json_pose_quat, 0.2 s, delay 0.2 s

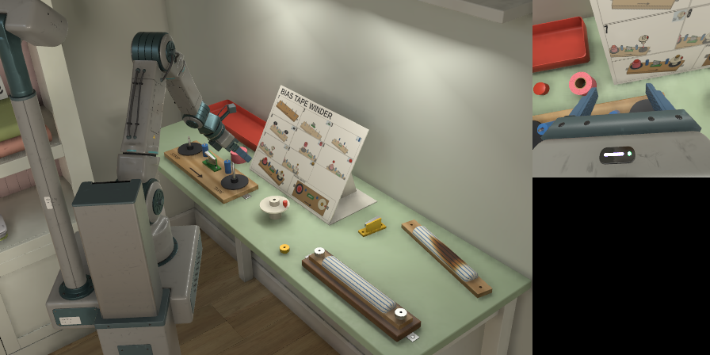R 557 -230 91, 29 -53 -80, -87 -49 0, 88. Base. Camera -1304 -386 1141, 85 4 -53, 0 -100 -6
{"arm": {"position": [0.557, -0.230, 0.091], "rotation": [0.163, 0.818, -0.479, 0.274], "gripper": 0.088}, "base": [0.000, 0.000, 0.000]}

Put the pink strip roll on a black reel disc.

{"arm": {"position": [0.637, -0.200, 0.082], "rotation": [0.172, 0.788, -0.535, 0.253]}, "base": [0.000, 0.000, 0.001]}
